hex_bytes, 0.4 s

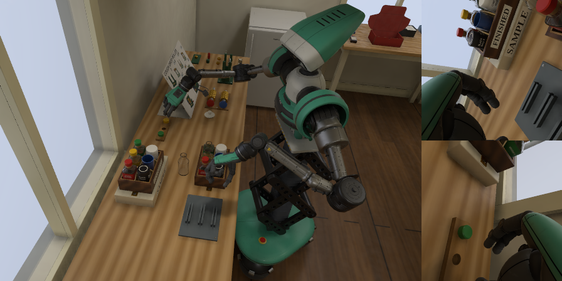R -150 935 1282, -34 91 22, -52 1 -85, 39, tips 14 20 124, 24 74 125, 7 74 126, -10 40 66, -21 39 59. L 75 868 769, -19 88 -43, 92 0 -40, 38, tips 15 -20 124, 23 -73 125, 6 -73 125, -10 -40 66, -22 -39 59. Base. Camera 1061, 3 66 75, 100 -5 0

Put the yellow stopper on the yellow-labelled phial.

6D86CCAED8637FB8E497A8008008008008008008008008008008008008008008008008008008008008009A4800800800800800800800800800800800800800800800800800800
